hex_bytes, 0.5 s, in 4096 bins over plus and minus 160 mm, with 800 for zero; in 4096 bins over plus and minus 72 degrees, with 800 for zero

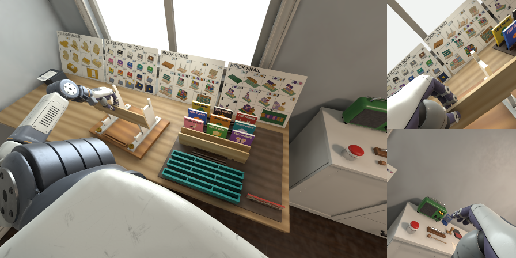R 594 373 47, 32 85 42, 50 -53 68, 96, tips 15 -12 123, 21 106 124, 4 106 125, -13 107 122, -28 104 102. L -383 536 548, 6 99 11, -45 13 -88, 0, tips 16 -38 124, 24 -54 125, 7 -53 125, -10 -42 56, -22 -42 51. Base. Head 37 52. Camera 751, 0 79 61, 100 0 0

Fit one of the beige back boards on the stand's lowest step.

8008008008008008000008008008008008008008008008008008008008008008007A0854A057F77FF803FFF800800800800800800800800800800800800800800800800800800800800
